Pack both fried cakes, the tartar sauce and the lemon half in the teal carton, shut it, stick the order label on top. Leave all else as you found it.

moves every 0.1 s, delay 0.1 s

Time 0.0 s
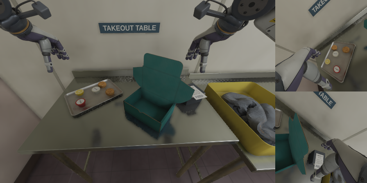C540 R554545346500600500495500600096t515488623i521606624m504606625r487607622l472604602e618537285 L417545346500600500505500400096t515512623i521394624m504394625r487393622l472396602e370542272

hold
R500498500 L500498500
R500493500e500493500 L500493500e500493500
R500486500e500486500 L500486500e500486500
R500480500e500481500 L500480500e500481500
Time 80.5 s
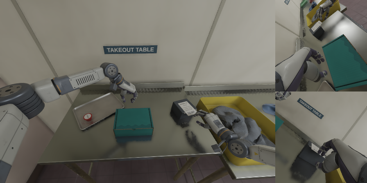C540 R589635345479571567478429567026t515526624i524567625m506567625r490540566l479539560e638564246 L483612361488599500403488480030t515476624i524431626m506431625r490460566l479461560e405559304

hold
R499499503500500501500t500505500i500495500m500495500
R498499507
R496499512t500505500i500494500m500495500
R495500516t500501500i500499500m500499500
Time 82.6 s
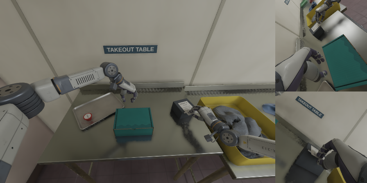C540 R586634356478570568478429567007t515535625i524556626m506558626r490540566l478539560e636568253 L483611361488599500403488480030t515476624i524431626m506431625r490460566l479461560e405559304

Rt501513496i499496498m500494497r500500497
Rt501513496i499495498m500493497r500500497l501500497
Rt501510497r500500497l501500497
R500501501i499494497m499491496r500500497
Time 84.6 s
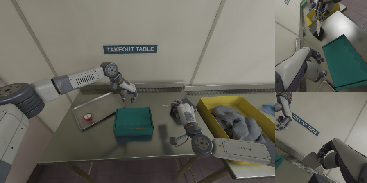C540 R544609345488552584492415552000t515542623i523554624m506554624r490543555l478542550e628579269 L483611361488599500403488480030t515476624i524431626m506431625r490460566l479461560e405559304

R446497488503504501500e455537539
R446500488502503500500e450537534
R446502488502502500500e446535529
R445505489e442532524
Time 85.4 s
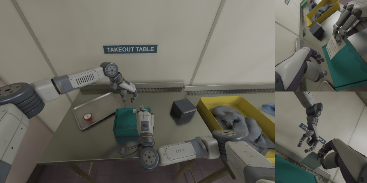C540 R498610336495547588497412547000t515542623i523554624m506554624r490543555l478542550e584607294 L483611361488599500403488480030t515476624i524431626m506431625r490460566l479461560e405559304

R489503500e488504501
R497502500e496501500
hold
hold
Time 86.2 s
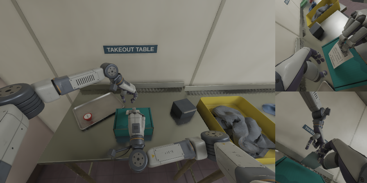C540 R491615336495547588497412547000t515542623i523554624m506554624r490543555l478542550e577611294 L483614360488599500403488480030t515476624i524431626m506431625r490460566l479461560e404560304

R500525500e498507494 L501524493
R500523500e499505496 L501525493
R500519500e499504496 L500524494
R500513499 L500521495
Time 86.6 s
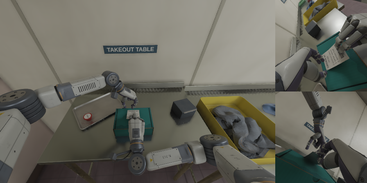C540 R491624336495547588498412547000t515542623i523554624m506554624r490543555l478542550e576613292 L483623357488599499403488481030t515476624i524431626m506431625r490460566l479461560e404564303

R500507499 L500518495
L500514497
L500510499
Li500499500
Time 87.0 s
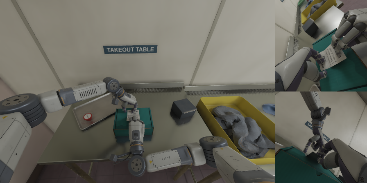C540 R491627336495547588498412547000t515542623i523554624m506554624r490543555l478542550e576614291 L483630356489599499403489481029t515476624i523432625m506431625r490460566l479461560e403569302

R500500501m499496498 L499505500
L499505498e500496501
L499505495i501497501e497497499
R500501501 L499504492
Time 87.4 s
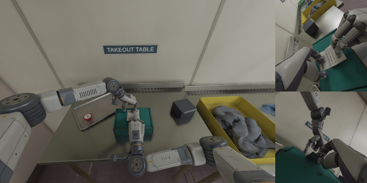C540 R491627336495547588498412547000t515542623i523554624m506554624r490543555l478542550e576614291 L483630355489599500403489481029t515476624i523433625m506431625r490460566l479461560e403567302

R500501502m500497499 L499504491i501496501
L499505492500500499500
L498505493500500496500i501495501
L498507495499501492500
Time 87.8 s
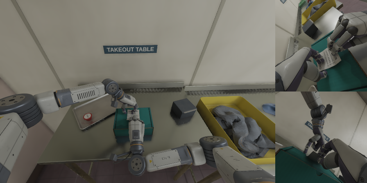C540 R491627336495547588498412547000t515542623i523554624m506554624r490543555l478542550e576614291 L483630353491600500402491480029t515476624i523432625m506431625r490460566l479461560e401568301

L497508497499501489500
L497508498500500492500i502495501
Lm501500501
hold
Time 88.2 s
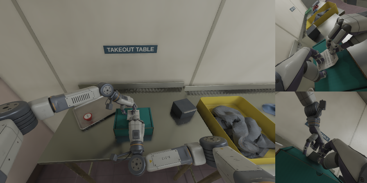C540 R491627336495547588498412547000t515542623i523554624m506554624r490543555l478542550e576614291 L483631352503600501402503480030t514475624i524429626m506431625r490460566l479461560e396572298

L501506499499501500500
hold
Li500500501
Rt501504499m500496498 Lm499499500
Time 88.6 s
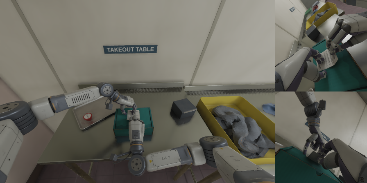C540 R491627336495547588498412547000t515542623i523554624m506554624r490543555l478542550e576614291 L483630352503600500402503481030t514475624i525428626m507431625r490460566l479461560e396573298

Lt502501501i499501500
R500500502 L499507500
hold
R500501502 Li500501500
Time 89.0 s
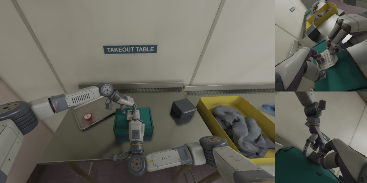C540 R491627337495547588498412547000t515541623i523554624m506553624r490543555l478542550e576614291 L483630352503600500402503481030t514475624i524429626m506430625r490460566l479461560e396573298

Lt503501500
Li500501499
Lt503502500i500501499
Rt500502499i500498499m500498499 Lm501500500
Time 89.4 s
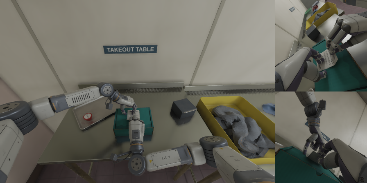C540 R491627336495547588498412547000t515541623i523554624m506553624r490543555l478542550e576614291 L483631352503600500402503481030t514475624i524431625m506430625r490460566l479461560e396573298

Rt499500500i500500501m500499500
Rt500498500i500502500m500502500
Rt500496500i500504500m500505500
Rt500495500i500505500m500505500 Lm500501500
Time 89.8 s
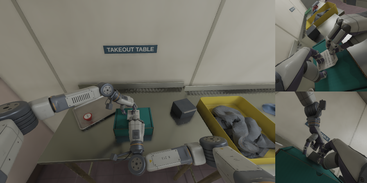C540 R491627337495547588498412547001t515539623i523556624m506556624r490543555l478542550e576614291 L483631352503600500402503481030t515476624i524431625m507430625r490460566l479461560e396573298

Ri500503500 Lt503501501
Rt500497500
hold
Lt503502501
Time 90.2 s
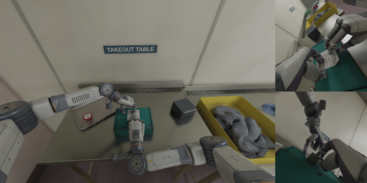C540 R491627337495547588498412547010t515534623i523559624m506559625r490543555l478542550e576614291 L483631352503600500402503481029t515475624i524431625m507431625r490460566l479461560e396573298

R500500499 Lm500499500
R500500498t500501500
Rt500502500
hold
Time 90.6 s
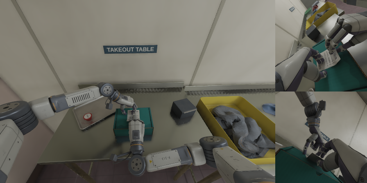C540 R491627336495547588498412547009t515535623i523559624m506559625r490543555l478542550e576614291 L483630352503600500402503481029t515475624i524431625m507430625r490460566l479461560e396573298

hold
R500500500
hold
R500501499
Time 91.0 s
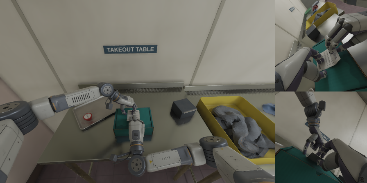C540 R491627336495547588498412547008t515536623i523559624m506559625r490543555l478542550e576614291 L483630352503600500402503481029t515475624i524431625m507430625r490460566l479461560e396573298

Lt503503501
hold
hold
hold
R500500500
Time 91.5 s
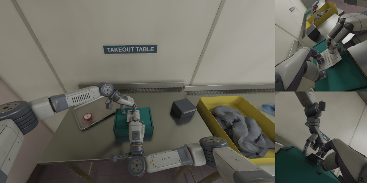C540 R491627335495547588498412547008t515536623i523559624m506559625r490543555l478542550e576615291 L483630352503600500402503481030t515475624i524431625m507430625r490460566l479461560e396573298

hold
hold
R500500500
hold
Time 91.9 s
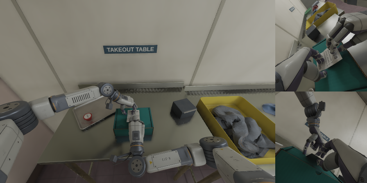C540 R491627335495547588498412547008t515536623i523559624m506559625r490543555l478542550e576615291 L483630352503600500402503481030t515475624i524431625m507430625r490460566l479461560e396572298

hold
R500501499
Lt503503501
hold
